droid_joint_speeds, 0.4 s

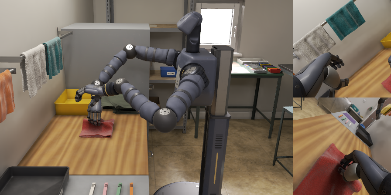R joints 99 14 -133 72 -16 35 101, 568 -6 44, 0 3 -100, 0 100 3, 3, tips 19 44 121, 21 63 126, 4 62 125, -12 58 122, -28 58 109. L joints 58 59 -57 123 24 -53 58, 598 191 242, 54 -14 -83, -80 20 -56, 44, tips 15 -17 124, 21 -76 125, 4 -77 126, -13 -77 122, -28 -79 109. Torso joints 669. Base. Camera 330 1514 731, -2 -94 -33, -100 2 1

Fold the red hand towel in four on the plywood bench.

[0.22, 0.07, 0.00, 0.18, -0.02, -0.03, 0.23, 1.00, 0.002, 0.003, -0.002, 0.000, -0.002, 0.000, -0.002, -0.003, -0.002, 0.001, -0.003, -0.001, 0.000, 0.000, 0.000, 0.00, 0.00, 0.00, 0.00, 0.00, 0.00, 0.00, 0.54, 0.000, 0.000, 0.000, 0.000, 0.000, 0.000, 0.000, 0.000, 0.000, 0.000, 0.000, 0.000, 0.000, 0.000, 0.000, 0.000, 0.000, 0.000, 0.000]
